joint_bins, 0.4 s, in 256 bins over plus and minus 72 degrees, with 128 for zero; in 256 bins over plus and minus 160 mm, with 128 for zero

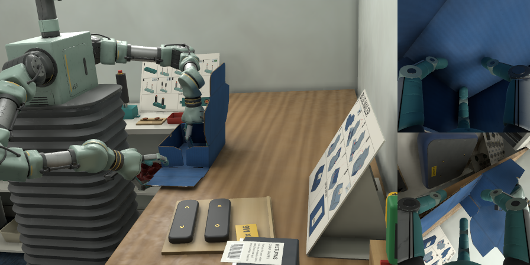R joints 16 66 -48 125 -115 24 142, 408 -172 34, 47 74 -48, 7 51 86, 67, tips 0 -41 147, 36 21 146, -36 21 147. L joints 79 28 -95 101 -132 98 -58, 472 105 17, 0 0 -100, -21 -98 0, 68, tips 0 42 146, 35 -20 145, -38 -22 146. Torso joints 344. Base. Camera 920 -1463 583, -26 92 -30, 97 24 -9

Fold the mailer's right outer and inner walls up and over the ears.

140 135 116 135 130 125 88 120 128 128 128 128 128 128 128 128 128 128 128 128 128 128 128 128 128 128 128 128 128 128 128 128 128 128 128 128 128 128
